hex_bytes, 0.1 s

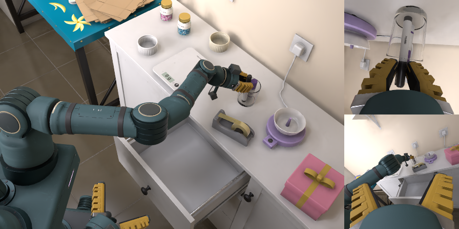R -100 761 325, 50 7 86, 81 32 -50, 87. L 282 972 876, 86 47 19, -22 2 97, 17. Camera 1310, 1 80 60, 100 -1 0

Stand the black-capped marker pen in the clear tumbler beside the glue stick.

7C881A81F80080080000A80080080080380D7F7DF9
